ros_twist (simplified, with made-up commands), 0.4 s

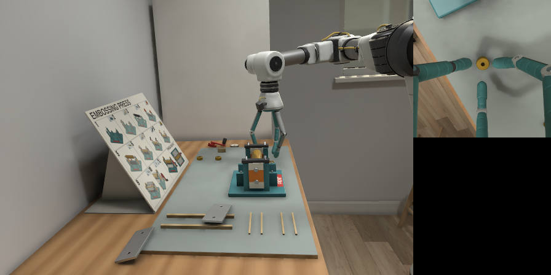R 340 -405 50, 0 0 -100, 46 -89 0, 34, tips 0 -23 200, 20 12 199, -20 12 199. Base. Camera 556 721 379, -1 -97 -23, -100 2 -6

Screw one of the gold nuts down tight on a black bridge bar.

twist: {linear: {x: 0.003, y: 0.003, z: -0.030}, angular: {x: 0.00, y: 0.00, z: 0.00}}
gripper: {position: 0.035}
thumb: {thumb_x: 0.000, thumb_y: 0.000, thumb_z: 0.000}
index: {index_x: 0.000, index_y: 0.000, index_z: 0.000}
middle: {middle_x: 0.000, middle_y: 0.000, middle_z: 0.000}
cmd_vel: {linear: {x: 0.000, y: 0.000}, angular: {z: 0.000}}
